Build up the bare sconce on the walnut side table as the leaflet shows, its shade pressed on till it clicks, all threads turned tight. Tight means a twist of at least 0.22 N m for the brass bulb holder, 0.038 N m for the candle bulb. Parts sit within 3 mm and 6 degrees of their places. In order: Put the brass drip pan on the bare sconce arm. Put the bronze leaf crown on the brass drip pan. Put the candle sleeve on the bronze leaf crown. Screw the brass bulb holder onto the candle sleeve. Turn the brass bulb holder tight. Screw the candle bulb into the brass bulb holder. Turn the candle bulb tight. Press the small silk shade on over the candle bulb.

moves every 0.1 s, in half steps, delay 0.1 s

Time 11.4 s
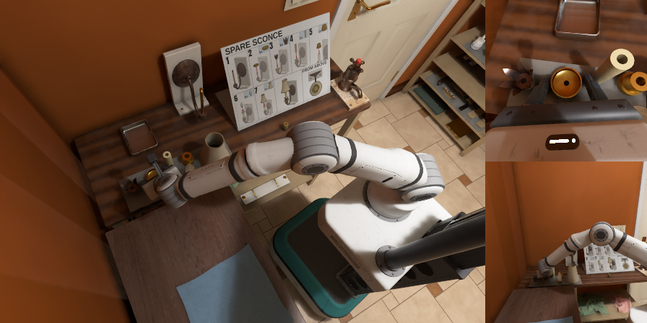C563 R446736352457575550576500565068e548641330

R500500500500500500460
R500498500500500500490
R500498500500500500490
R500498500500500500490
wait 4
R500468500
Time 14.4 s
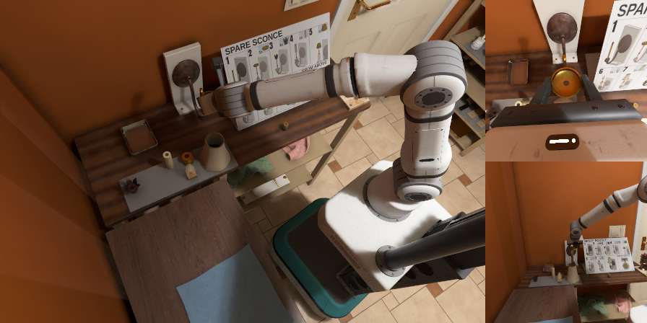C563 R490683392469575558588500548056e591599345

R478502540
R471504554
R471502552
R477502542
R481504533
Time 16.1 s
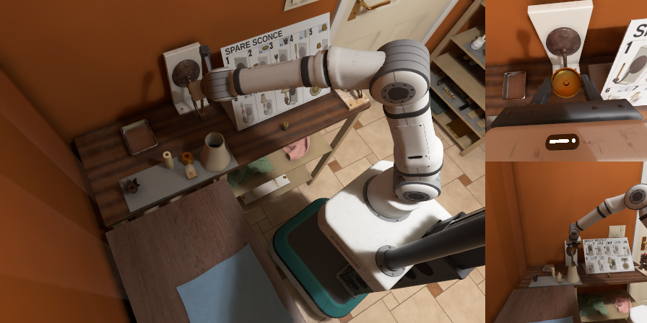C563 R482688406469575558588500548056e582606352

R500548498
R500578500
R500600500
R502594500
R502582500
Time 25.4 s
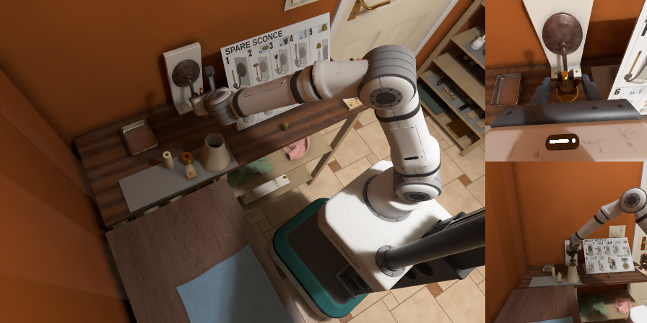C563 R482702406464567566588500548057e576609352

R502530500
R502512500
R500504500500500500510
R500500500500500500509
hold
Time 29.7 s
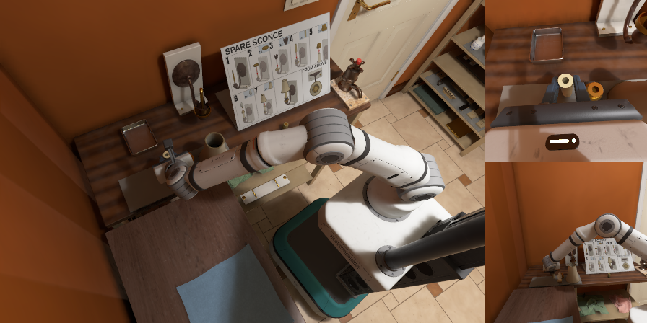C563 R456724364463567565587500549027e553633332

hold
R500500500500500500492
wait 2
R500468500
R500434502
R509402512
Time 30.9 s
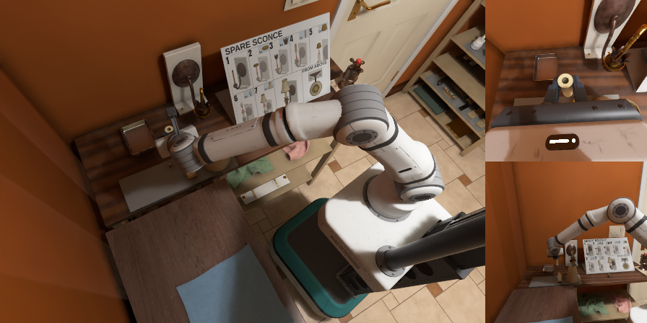C563 R461697374463566565587500550023e566617337

R546410576500502500500
R548412577
R552428585500502498500
R555448588
R546474578500502500500
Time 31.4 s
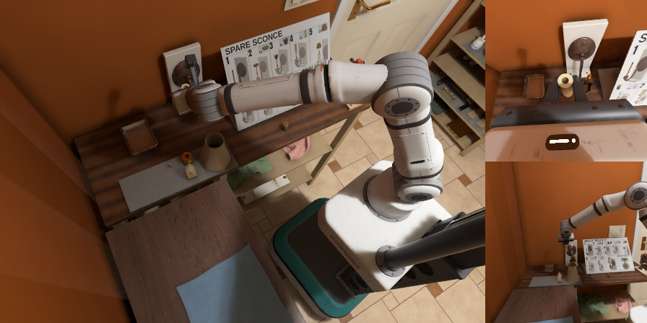C563 R474675394464567565587500549023e581605345

R536492558
R519500531
hold
hold
hold
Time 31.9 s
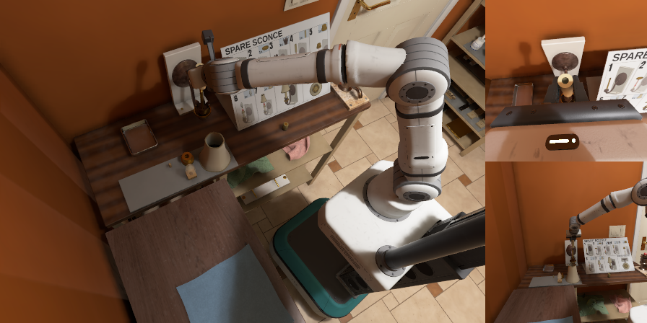C563 R481672407464567565588500548023e587602349

hold
R498506500
R498514502
R499516504
R498512502
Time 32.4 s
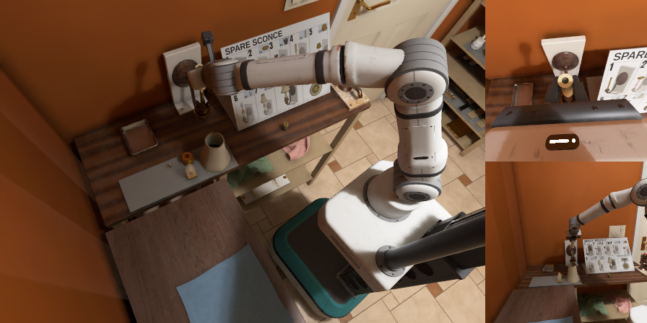C563 R481673407464567566588500548023e586602350

R500510500
R500510500
R500508500
hold
hold
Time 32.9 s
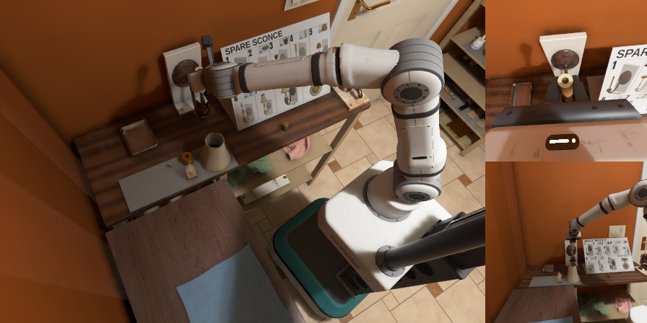C563 R481676408464567566588500548023e585603350

hold
R502526500
R500554500
R500576502
R498592502
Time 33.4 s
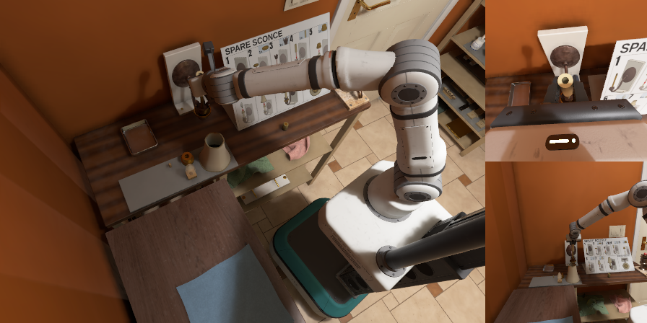C563 R481682407464566566588500548023e584604350

R502570500
R502552500
R500538500
R500524500
R502512500
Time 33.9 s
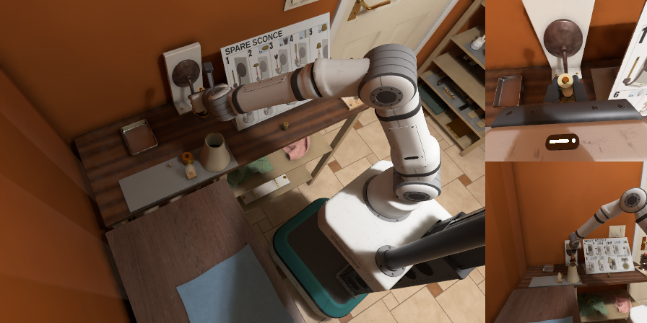C563 R481698408464567565588500548023e577609352

R502504500500500500517
hold
R500500500
hold
hold
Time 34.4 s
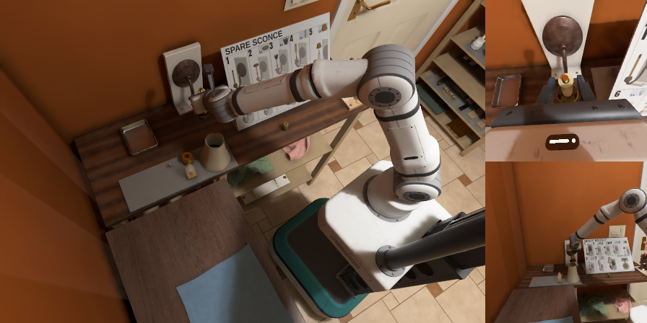C563 R481699408464567565588500548040e577609352

hold
R511474483
R518452463
R520442444498506498500
R513454440490516494500
R502478444482526492500
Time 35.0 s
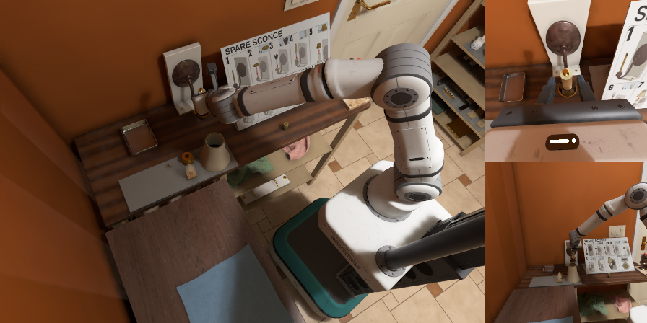C563 R484691401465567566589500546040e582605348

R495498450477534491500
R489514453473538492500
R485520454472538494504
R487528460472538496500
R486534466472538496500
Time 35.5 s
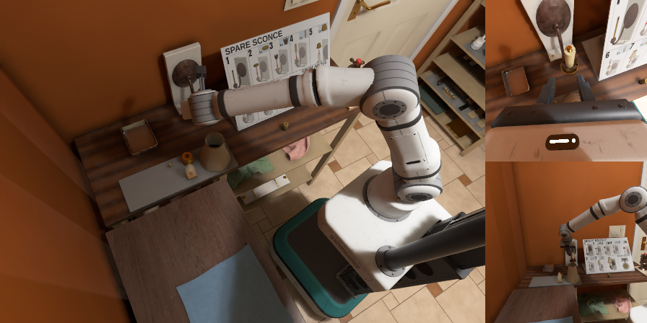C563 R483691388488581557598501519041e575609345

R483542471473540498500
R481546471471540500500
R481550469470542505500
R478552466469546507500
R477554462467548509500
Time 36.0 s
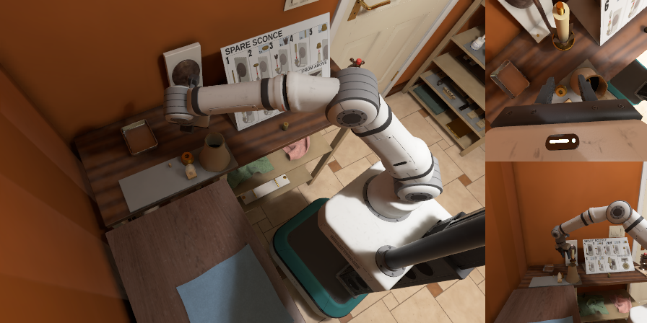C563 R478701380506593535599500483044e563621348

R477556460466548514500
R475556461467550518500
R475556463469548519500
R482556473480532513500
R493550487491516506500
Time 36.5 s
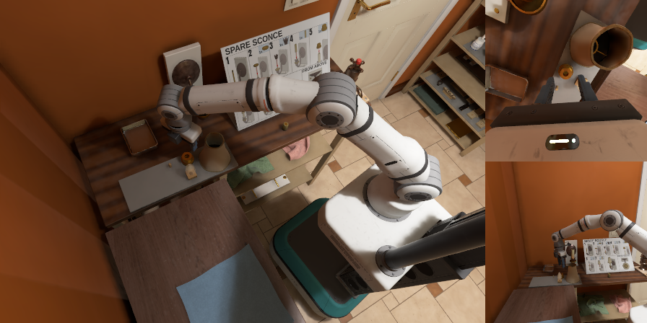C563 R472716370503600504582500443044e557629352

R499532494
hold
hold
hold
R501520506
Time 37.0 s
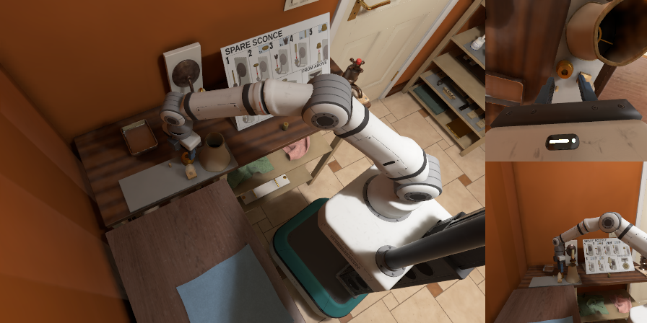C563 R471723368500600500578500437044e555631353

R502538510
R502546508
R501540504
R500532500
R500524500
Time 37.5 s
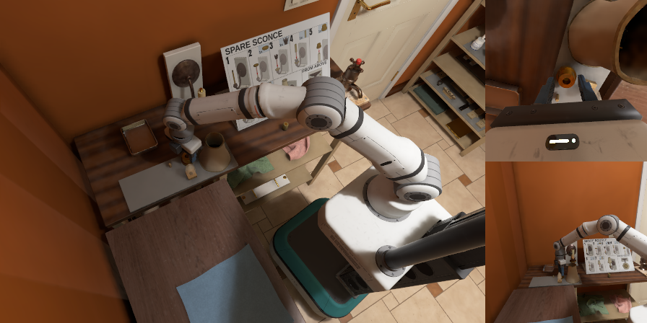C563 R471732369500600500578500437044e553634354

hold
hold
hold
R500500500500500500494
hold
hold
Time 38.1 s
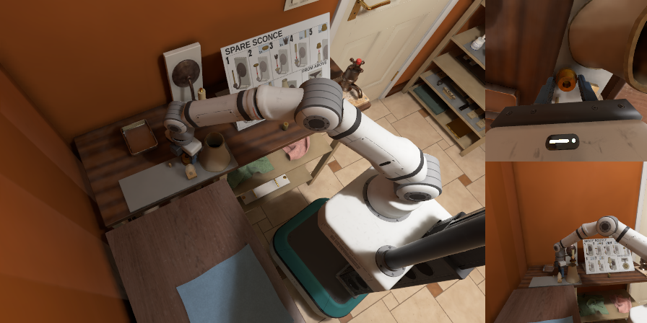C563 R471734369500600500578500437043e553635354

R500500500500500500494
hold
R500500500500500500494
hold
R500500500500500500494
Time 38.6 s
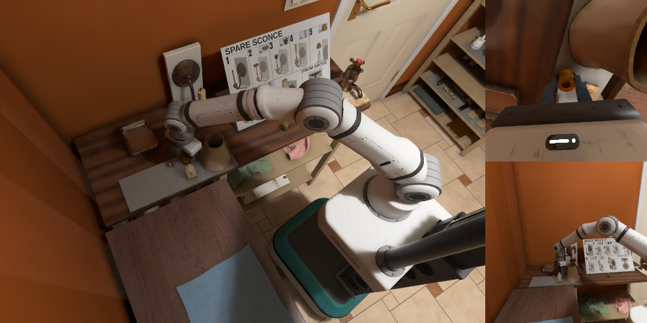C563 R471734369500600500578500437032e553636354

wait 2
R500464500
R503426505500494500500
R513396522500460502500
R528392541498424500500
R533390554498400498500
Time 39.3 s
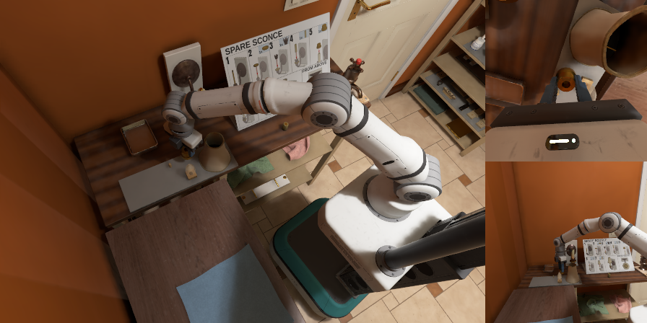C563 R472722371500600501584501446031e557630354

R536392560498392500500
R538394559498388500500
R538394561498386500500
R539398563498388500500
R538408561500396500500
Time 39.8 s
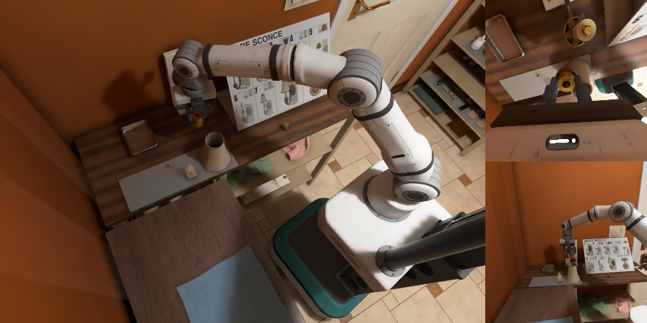C563 R481694386499600500593501538031e568618360

R538440557500428500500
R532474552500464500500
R520496532
R507500513
hold
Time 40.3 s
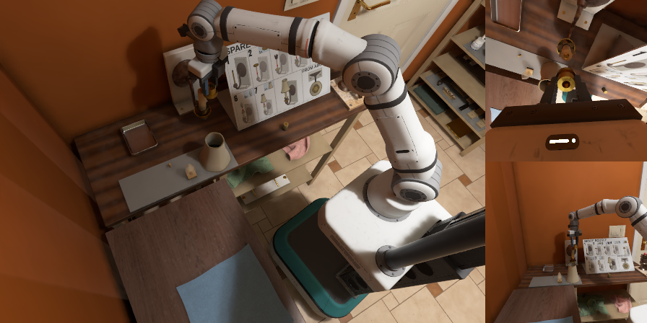C563 R489681400499600500560500580031e575614364

hold
R481502515
R463504529
R460510532
R471512525
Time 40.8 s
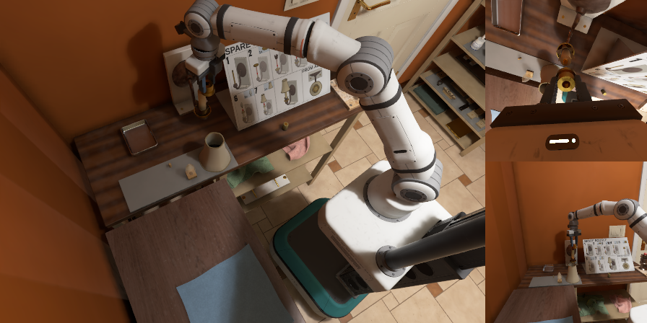C563 R486681403500600500560500580031e571618367

R486512511
R495514503
R500514500
R502514500
hold
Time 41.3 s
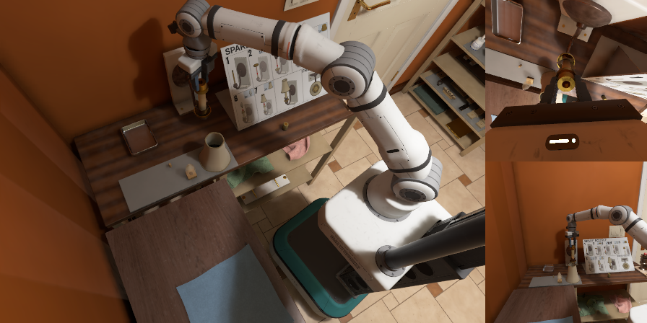C563 R482685406500600500560500580031e567623369

hold
R502504500500550498500
R502504500500600498500
R502504500502624498500
R500504500502626498500
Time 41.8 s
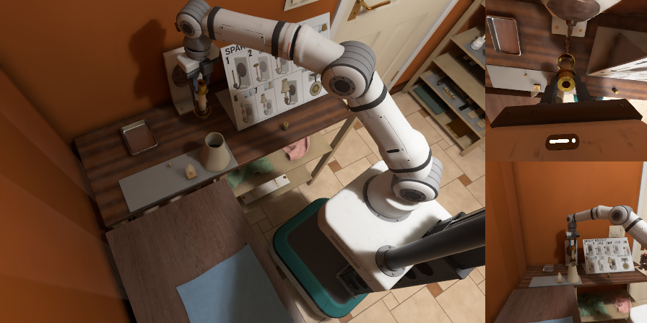C563 R482685406499600500583501556031e567623369

R500504500502626498500
R500504498502626498500
R500504498502626498500
R500504498502626498500
R498504498502628498500
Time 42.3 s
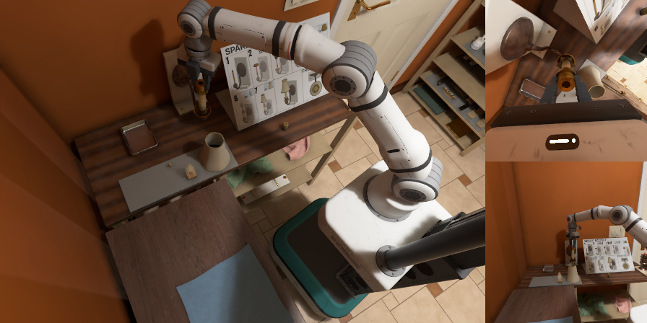C563 R482686406499600500586501450031e567623369

R498504498502628498500
R498504500502626498500
R498504500502626500500
R496502501502626500500
R496502501502626500500
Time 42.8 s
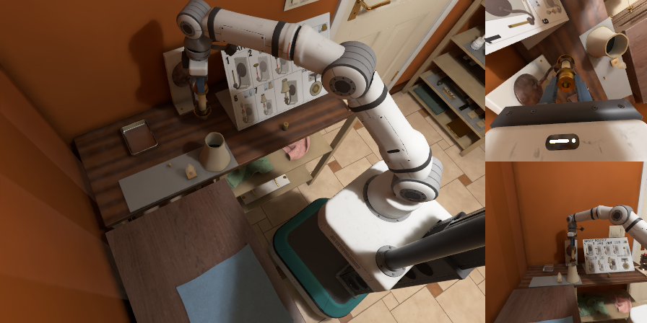C563 R482686406500600500492500400031e567623369

R497502503502628500500
R497502503502628500500
R498502502504626499500
R498502502503626497500
R499502504503626497500
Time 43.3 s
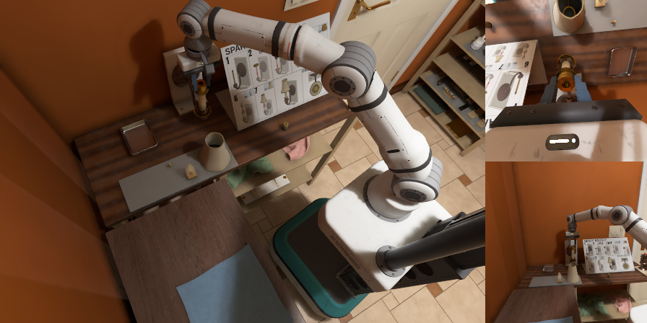C563 R482686405499600499407499464031e567623369

R499502504502628498500
R499502504502628498500
R501502504503626497500
R501502504503626497500
R501502504502628498500
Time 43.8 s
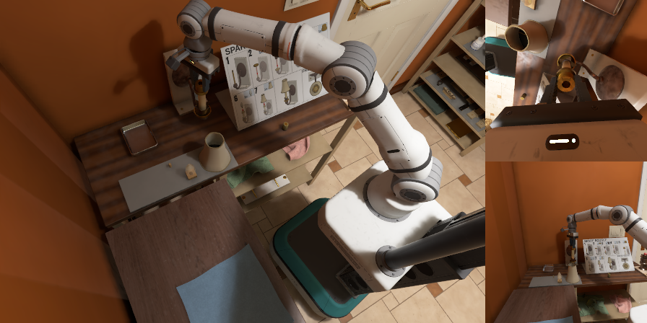C563 R482686405499600500427500568031e567623369

R500502502502628498500
R502502502502618498500
R502502502502576498500
hold
hold
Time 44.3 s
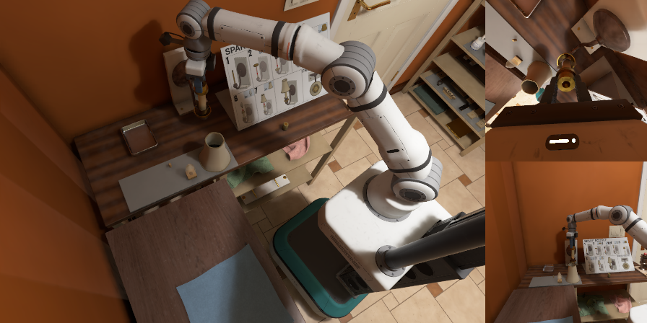C563 R482686406499600500517500598031e567623369

R502502502500500500500
hold
hold
R502502502500500498512
hold
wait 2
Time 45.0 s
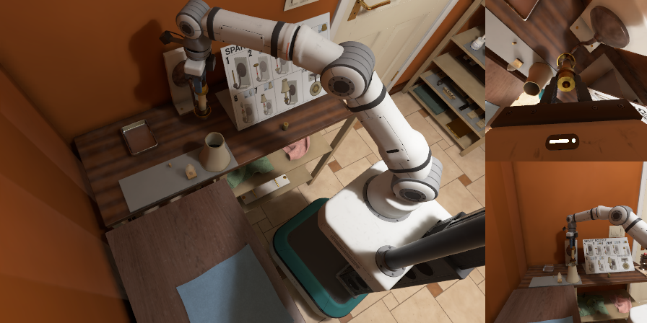C563 R482686406500600500520500598037e567623369

R500498498500492500500
R500496498500450502500
R500496498498404502500
R500498500498380500500
R500498500498376500500
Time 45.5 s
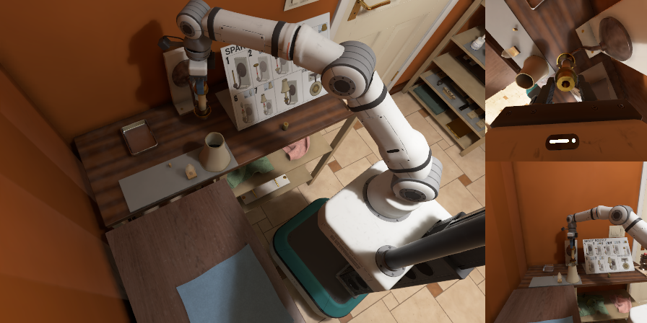C563 R482686406500600500486500599043e567623369

R500500500498374500500
R500498500498374500500
R500500500498374500500
R500500500498376500500
R502500500498376500500
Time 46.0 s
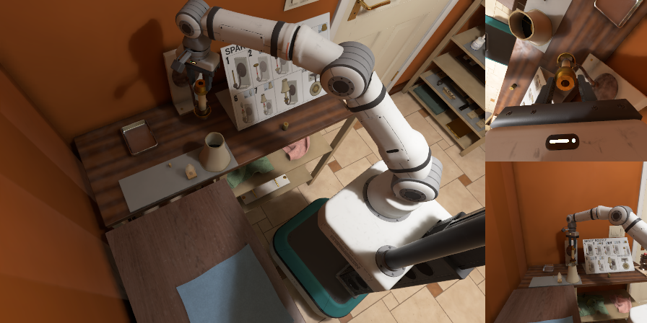C563 R482686406500600500405500530043e566624369

R502500500498374500500
R500500500498374500500
R500500500498376500500
R500500500498376500500
R500500500498374500500
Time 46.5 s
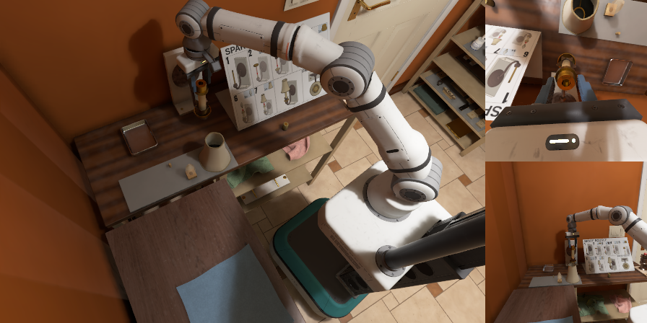C563 R482686406500600500431500428043e566624369

R500498500498374500500
R500498498498374500500
R502500498498376500500
R500500500498376500500
R500500500498374502500
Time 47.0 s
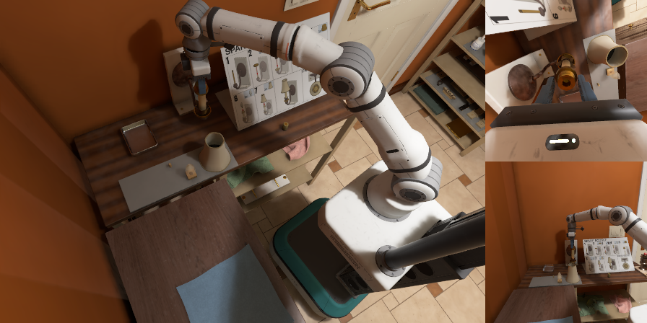C563 R482686406500600500536500407043e566624369

R500500500498374502500
R502498500498376500500
R500498500498376500500
R500500500498374500500
R500500500498374500500
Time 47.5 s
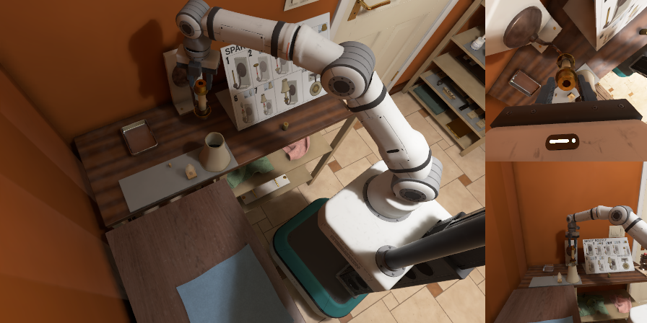C563 R482686406500600500600500491043e567623369

R500500500498376500500
R500500500498384502494
R500500500498424502500
R502498500500470500500
R500500500500496500494
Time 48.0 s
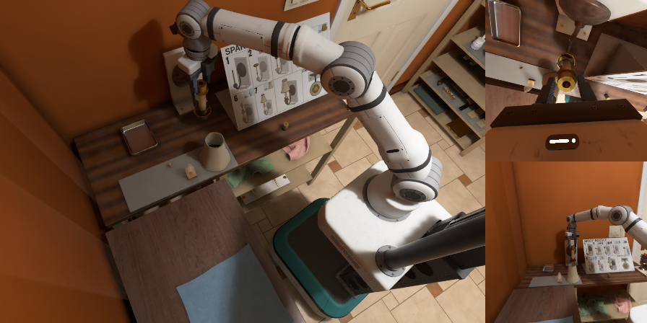C563 R482686406500600500562500579038e567623369

R500500500500500500500
R500500500500500500494
hold
hold
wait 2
R500500500500550500500
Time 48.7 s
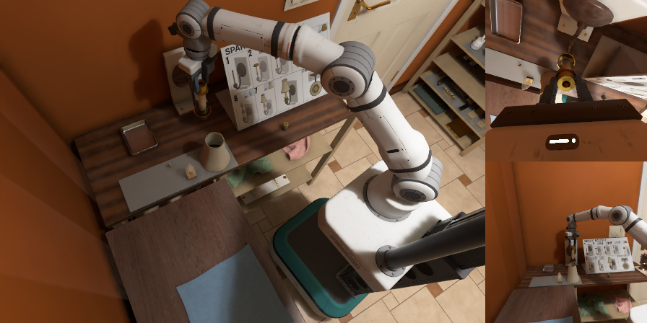C563 R482686406500600500560500580034e567623369

R500500500502600500500
R500500500502624500500
R500500500502624500500
R500500500502626498500
R500500500502626498500
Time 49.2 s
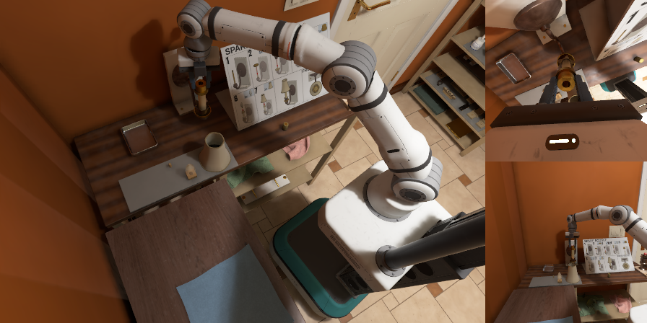C563 R482686406499600500600501503034e567623369

R500500498503626497500
R498500498503624497500
R498500498502624498500
R498500500500626500500
R498500500502626500500
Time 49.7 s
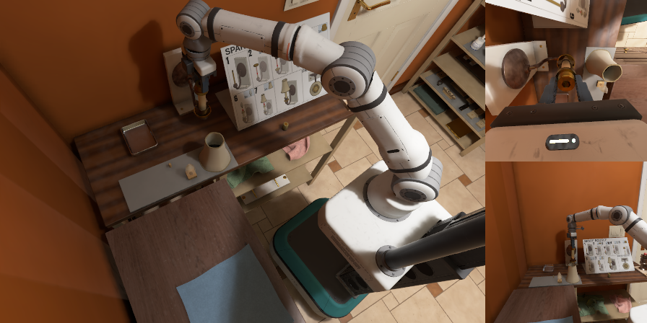C563 R482686406500600500546500411034e567623369

R498500500502626500500
R498500500502624500500
R498502500502624500500
R498502500504626499500
R498502502504626499500
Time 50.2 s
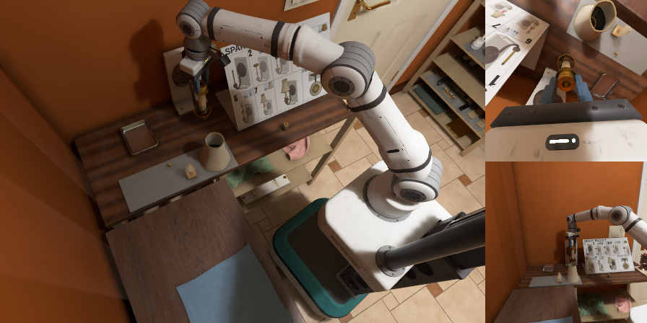C563 R482686406500600499440500420034e567623369

R498502502504626499500
R498500502502626500500
R498502502502626500500
R498502502504624499500
R498502502503624497500
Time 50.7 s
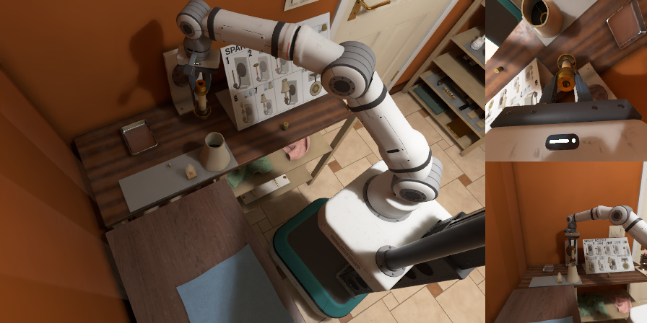C563 R482686406500600499402500520034e567623369

R498502502502626498500
R500502502502626500500
R500502502502626500500
R500502502502626500500
R500502502502616500500
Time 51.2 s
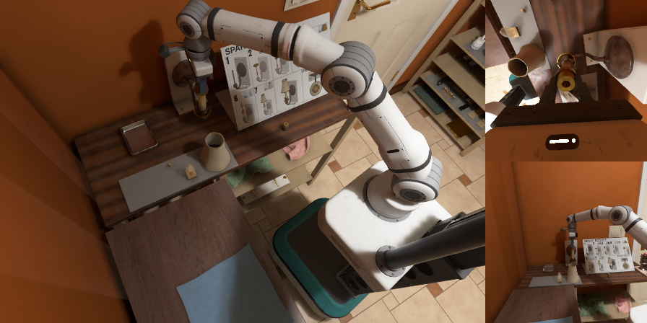C563 R482686406500600500475500597034e567623369

R500502500502574498500
R500502500502530498500
hold
hold
R500500500500500500510
hold
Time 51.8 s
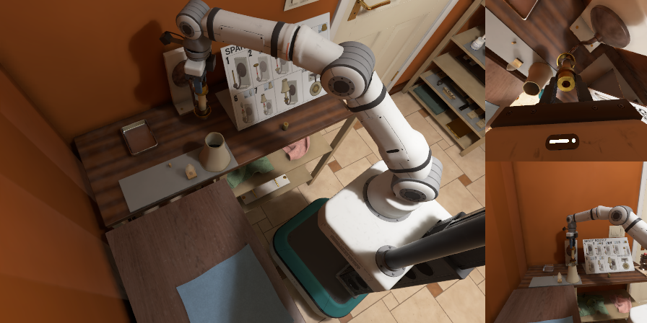C563 R482686406500600500520500598034e566624369

hold
R500500500
R500500500500492500500
R500498500500450500500
R500498500498404500500
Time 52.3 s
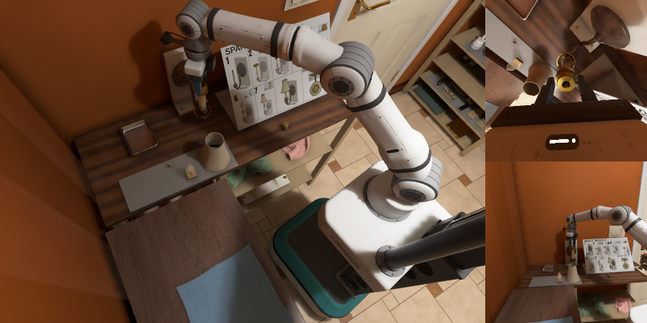C563 R482686406500600500518500598044e566624369

R502498500498380502500
R502500500498376500500
R500498500498374500500
R498500498498374500500
R500500500498374500500
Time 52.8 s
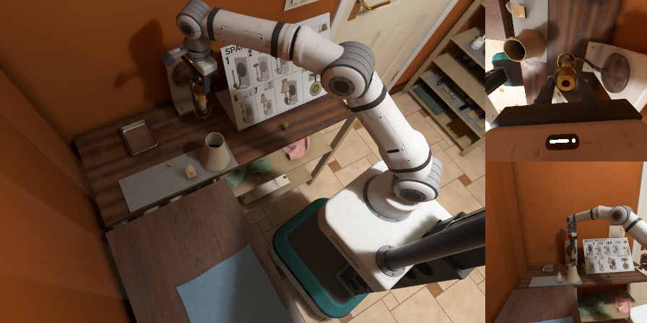C563 R482686406500600500428500569044e566624369

R502498500498376500500
R500498500498376500500
R500500500498374500500
R500500500498374500500
R502500500498376500500
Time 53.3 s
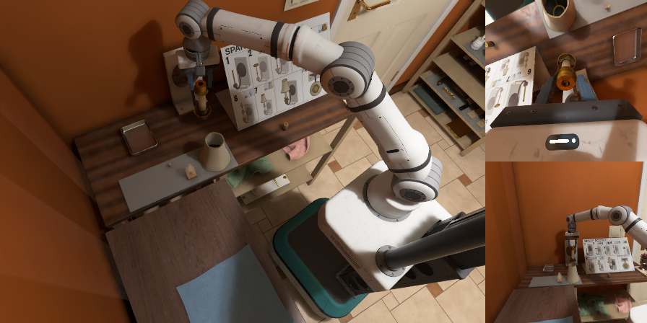C563 R482686406500600500407500464044e566624369

R502500500498376500500
R500500500498374500500
R500498500498374500500
R500500500498376500500
R500500500498376500500
